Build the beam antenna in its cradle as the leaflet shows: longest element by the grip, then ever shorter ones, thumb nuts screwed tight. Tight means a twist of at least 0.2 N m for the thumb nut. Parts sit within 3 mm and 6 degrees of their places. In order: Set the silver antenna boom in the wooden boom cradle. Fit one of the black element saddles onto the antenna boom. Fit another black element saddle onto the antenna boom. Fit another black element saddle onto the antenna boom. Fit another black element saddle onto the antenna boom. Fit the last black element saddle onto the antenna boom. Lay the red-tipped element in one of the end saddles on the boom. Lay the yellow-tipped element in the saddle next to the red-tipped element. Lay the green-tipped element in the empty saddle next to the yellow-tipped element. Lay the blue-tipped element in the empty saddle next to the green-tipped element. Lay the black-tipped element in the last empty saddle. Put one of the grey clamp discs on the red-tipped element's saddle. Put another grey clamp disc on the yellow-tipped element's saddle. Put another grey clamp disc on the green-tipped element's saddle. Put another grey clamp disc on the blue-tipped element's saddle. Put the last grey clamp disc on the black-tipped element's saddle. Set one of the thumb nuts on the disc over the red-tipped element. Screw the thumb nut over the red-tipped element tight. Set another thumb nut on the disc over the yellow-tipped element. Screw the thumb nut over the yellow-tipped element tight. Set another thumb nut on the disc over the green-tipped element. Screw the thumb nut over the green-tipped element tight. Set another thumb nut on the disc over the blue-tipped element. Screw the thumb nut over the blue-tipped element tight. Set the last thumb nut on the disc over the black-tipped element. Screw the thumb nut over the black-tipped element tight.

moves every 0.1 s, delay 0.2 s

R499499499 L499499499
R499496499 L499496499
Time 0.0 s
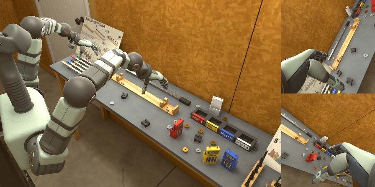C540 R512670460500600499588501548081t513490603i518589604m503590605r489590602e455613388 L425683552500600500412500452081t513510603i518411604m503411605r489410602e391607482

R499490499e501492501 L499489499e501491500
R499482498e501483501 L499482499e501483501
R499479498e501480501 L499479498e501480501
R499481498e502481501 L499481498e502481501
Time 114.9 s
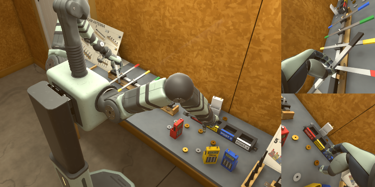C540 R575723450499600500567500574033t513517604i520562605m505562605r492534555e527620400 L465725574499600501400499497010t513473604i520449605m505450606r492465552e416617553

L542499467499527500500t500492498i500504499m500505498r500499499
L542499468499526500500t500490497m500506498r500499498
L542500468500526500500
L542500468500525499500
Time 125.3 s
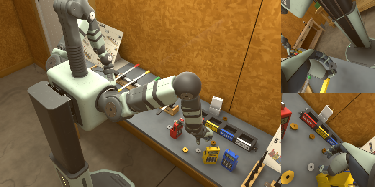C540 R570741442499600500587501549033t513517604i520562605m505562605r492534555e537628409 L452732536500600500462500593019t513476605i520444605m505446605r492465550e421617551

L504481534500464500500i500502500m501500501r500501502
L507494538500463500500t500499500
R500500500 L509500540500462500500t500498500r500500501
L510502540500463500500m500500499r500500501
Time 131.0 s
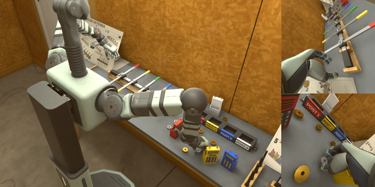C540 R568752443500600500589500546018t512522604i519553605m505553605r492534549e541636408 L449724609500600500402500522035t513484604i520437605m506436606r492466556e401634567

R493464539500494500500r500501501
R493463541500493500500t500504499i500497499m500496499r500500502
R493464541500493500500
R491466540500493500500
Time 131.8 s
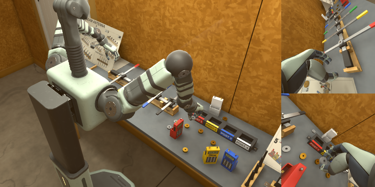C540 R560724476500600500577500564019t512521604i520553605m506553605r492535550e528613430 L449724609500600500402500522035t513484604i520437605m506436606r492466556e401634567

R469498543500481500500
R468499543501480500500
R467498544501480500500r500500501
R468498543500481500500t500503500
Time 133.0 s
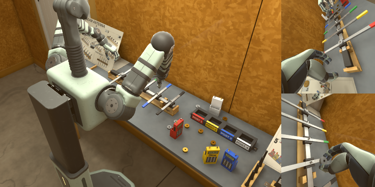C540 R520721536501600500499500600020t512521605i519554605m505553605r492534553e517619468 L449724609500600500402500522035t513484604i520437605m506436606r492466556e401634567

R460508534500496501500
R459511531t500501500
R458512530e478520528
R459511529501500500500e483523525
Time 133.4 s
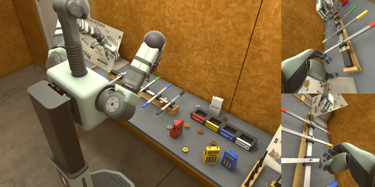C540 R503724553500600499488501599020t512521605i520554605m505553605r492534554e508625481 L449724609500600500402500522035t513484604i520437605m506436606r492466556e401634567

R467509524e492523519
R477506516t500502499e499521513
R488502507e501514507
R497500501
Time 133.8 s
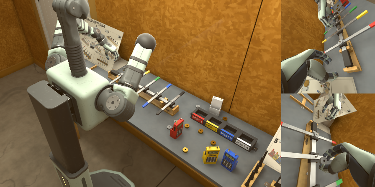C540 R487729565500600500488500599021t512520605i520554605m505553605r492534554e503634489 L448724609500600500402500522035t513484604i520437605m506436606r492466556e401634567

hold
R500499498
hold
hold
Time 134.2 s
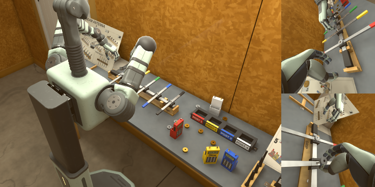C540 R485729566500600500488500599020t512521604i520554605m505553605r492534554e504635489 L449724609500600500402500522035t513484604i520437605m506436606r492466556e401634567

hold
R501499498
hold
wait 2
R500501498501500500500
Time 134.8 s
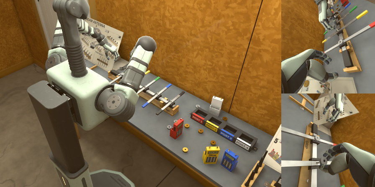C540 R485729566500600500488500599020t512521604i520554605m505553605r492534554e504635489 L449724609500600500402500522035t513484604i520437605m506436606r492466556e401634567

R501504498502500501500
R501507498502500501500
R500509498 L500499498
R500508498
R500506499
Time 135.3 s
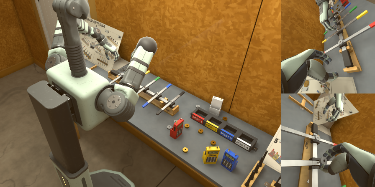C540 R485732566499600502488498599020t512521604i520554605m505553605r492534554e505637490 L449724609500600500402500522035t513484604i520437605m506436606r492466556e401634567

R500506499
R500506498e505510502
R500506498e508511501
R501506498e506511502
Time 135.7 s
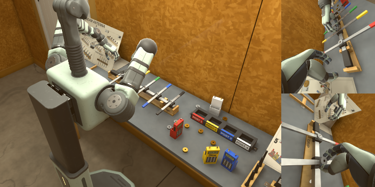C540 R485735566500600502488498599020t512521604i520554605m505553605r492534554e506639491 L449724609500600500402500522035t513484604i520437605m506436606r492466556e401634567

R500503499e502507502
R500501498
hold
hold
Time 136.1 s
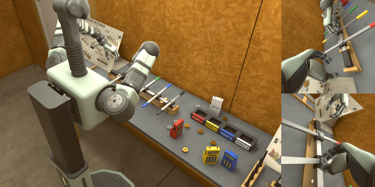C540 R485737566499600502488497599020t512521604i520554605m505553605r492534554e507642491 L449724609500600500402500522035t513484604i520437605m506436606r492466556e401634567

Rt500501500m500499500
R501498499
Rt500499500m500501500
Ri500501500
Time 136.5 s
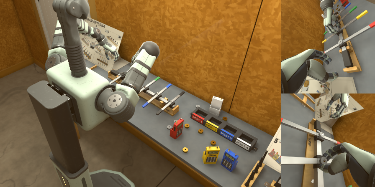C540 R485737566499600502488498599021t512520604i520554605m505553606r492534554e507642491 L449724609500600500402500522035t513484604i520437605m506436606r492466556e401634567

Rt500499500i500502500m500501500
R500497498t500498500i500502500m500502500
R500488497500499500500t500497500i500505500m500505500
R502478494500497500500t500495500i500507500m500508500r500500501
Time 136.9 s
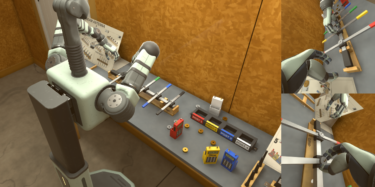C540 R485737566499600502488497599023t512519605i520556605m505555606r492534554e508641491 L449724609500600500402500522035t513484604i520437605m506436606r492466556e401634567

R509473483500490500500t501497500
R515473471500481500500t501499500
R521472463500475500500
R524473459500472499500t500501500
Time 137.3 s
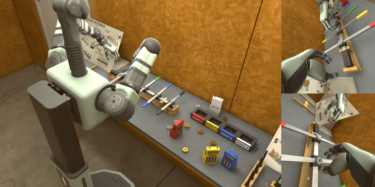C540 R488728561499600502477498597034t512516605i520562605m505562606r492534555e513632483 L448724609500600500402500522035t513484604i520437605m506436606r492466556e401634567

R525478457500470499500
R526483455499468500500
R527491453499466500500e521498474
R527497452499466499500e517501479
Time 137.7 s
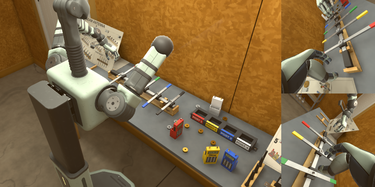C540 R498717544499600502438498578034t513516605i520562605m505563606r492534555e523624468 L449724609500600500402500522035t513484604i520437605m506436606r492466556e401634567

R528500451499466499500
R528501451499466499500
R528501451499466499500
R527503451499466499500
